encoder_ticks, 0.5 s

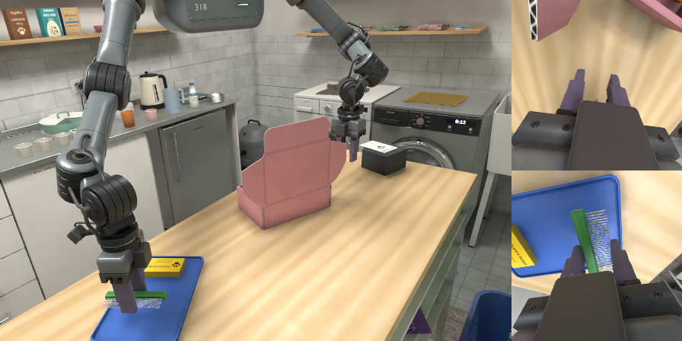R joints 32 23 6 39 -45 -68 -30, 537 -457 79, 0 0 -100, 83 -56 0, 40. L joints 17 45 -42 103 -84 -45 48, 337 266 125, 0 0 -100, -97 -24 0, 35. Torso joints 687. Base. Camera 1127 -501 559, -80 44 -40, 50 86 -6
2409,2306,2119,2487,1530,1273,1702,40,2238,2559,1573,3221,1095,1531,2590,35,687,0,0,2048

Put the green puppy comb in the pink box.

2299,2234,2258,2722,1376,1121,1890,37,2237,2560,1573,3223,1095,1531,2590,35,687,0,0,2048
